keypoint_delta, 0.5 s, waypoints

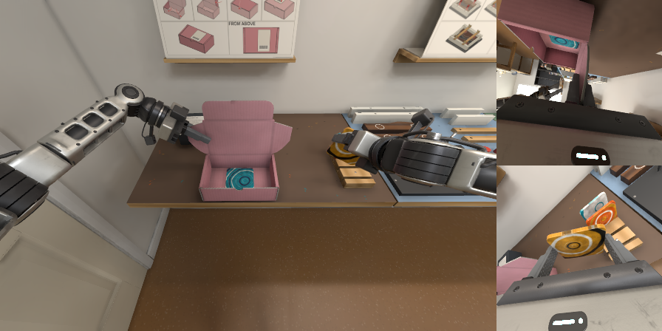R 274 321 368, 4 57 82, 91 32 -27, 89. L -124 348 436, 82 57 1, -1 -1 100, 3. Base. Head 0 47. Camera 480, 0 73 68, 100 0 0

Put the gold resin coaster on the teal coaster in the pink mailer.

R384482493582512507410573419 L500500500500501496500500505 B500500500 E500500
